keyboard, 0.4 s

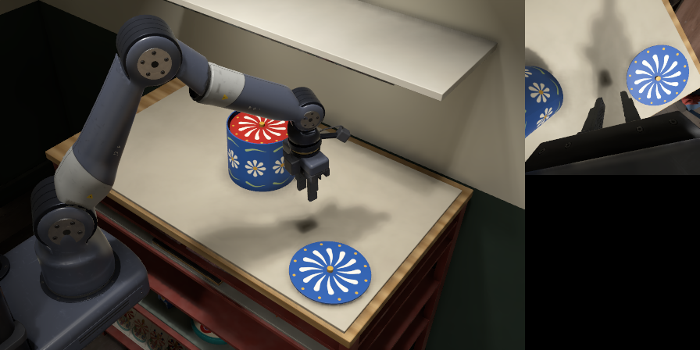R 100 888 1022, 8 100 6, 51 1 -86, 32. Base. Camera 1038, 0 64 77, 100 0 0

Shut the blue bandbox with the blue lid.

> d32 f34 s77 e5
